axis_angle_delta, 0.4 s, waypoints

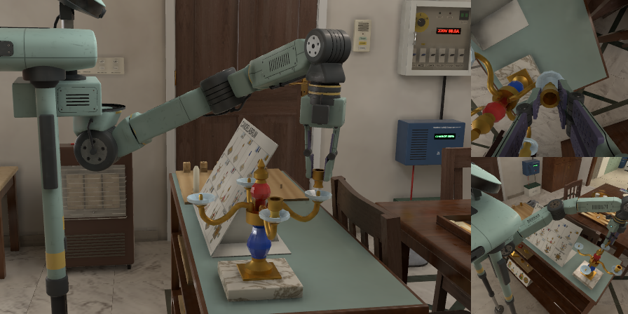R 629 -472 244, -2 0 -100, 85 -53 -2, 24. Base. Camera 135 -1543 515, 28 94 -21, 96 -28 2

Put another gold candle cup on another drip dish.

position: 0.1 0.0 -0.8; rotation: -0.17 0.04 0.98 0.5; gripper: 1.5
base: 0.0 -0.1 0.0
